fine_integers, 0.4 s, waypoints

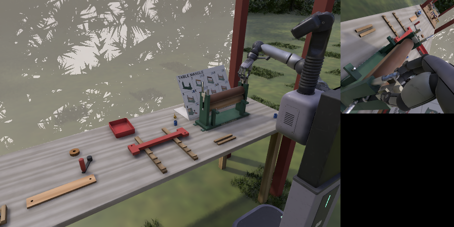R 533 -173 261, 1 0 -100, -4 100 0, 24, tips 13 19 104, 18 56 105, 3 56 105, -11 56 102. Base. Camera -450 947 771, 77 -44 -47, -51 -86 -3
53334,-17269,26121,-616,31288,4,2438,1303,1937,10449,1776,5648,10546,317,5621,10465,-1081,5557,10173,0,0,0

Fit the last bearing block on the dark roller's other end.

53311,-17251,24944,-490,31278,-15,982,1374,4487,9630,1731,4092,10058,383,4969,10206,-1058,5232,10071,-13,22,1
